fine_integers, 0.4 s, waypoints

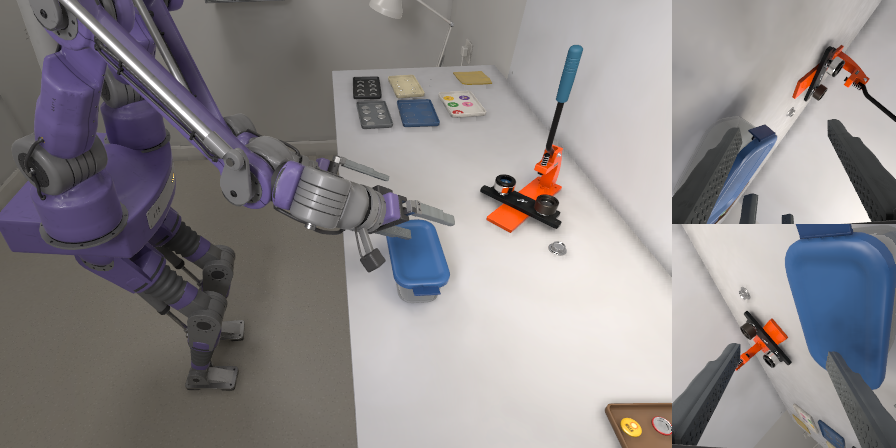R 618 -342 128, 74 35 -58, -68 36 -64, 80. L 547 -209 90, 91 0 -42, 33 62 71, 80. Camera 457 -878 616, 1 75 -66, 100 -3 -2
61776,-34168,12822,-13751,17194,-2638,8000,54739,-20875,9050,8965,18456,5758,8000

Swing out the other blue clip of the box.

61619,-33972,11754,-13738,17184,-2640,8000,56553,-21285,8044,8984,18488,5769,8000
